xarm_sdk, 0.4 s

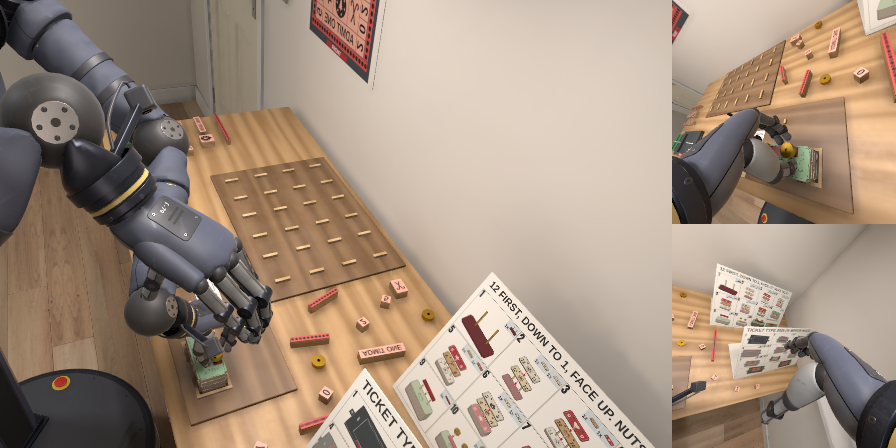R 572 -214 466, 0 0 -100, 100 0 0, 96, tips 15 -12 123, 21 106 124, 4 106 125, -13 107 122, -28 104 102. L 486 -2 76, 0 -1 -100, -39 -92 1, 31, tips 15 -24 124, 24 -69 125, 6 -70 125, -10 -40 66, -22 -39 59. Base. Camera 730 -554 882, -8 77 -64, 98 18 10
right.set_servo_cartesian([572.1, -213.9, 466.0, -180.0, 0.1, 90.0])
right.set_gripper_position(850)
right.move_thumb(15.0, -12.0, 123.1)
right.move_index(21.1, 105.7, 124.2)
right.move_middle(4.0, 106.3, 125.3)
right.move_ring(-12.5, 106.7, 121.6)
right.move_little(-28.1, 104.4, 102.2)
left.set_servo_cartesian([485.8, -1.7, 76.3, 179.6, -0.5, -22.7])
left.set_gripper_position(272)
left.move_thumb(15.1, -24.0, 124.2)
left.move_index(23.7, -69.5, 125.2)
left.move_middle(6.3, -70.0, 125.2)
left.move_ring(-10.0, -40.2, 65.7)
left.move_little(-21.7, -39.1, 59.1)
base.move(0.0, 0.0, 0.0)

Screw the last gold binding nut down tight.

right.set_servo_cartesian([572.0, -214.1, 466.1, -180.0, 0.0, 90.0])
right.move_thumb(14.9, -12.0, 123.1)
left.set_servo_cartesian([485.0, -2.4, 75.2, 179.8, -0.2, -5.1])
left.set_gripper_position(273)
left.move_thumb(14.4, -24.1, 124.2)
left.move_index(23.7, -69.2, 125.2)
left.move_ring(-10.0, -40.4, 65.3)
left.move_little(-21.3, -39.6, 58.8)
base.move(0.0, 0.1, 0.0)
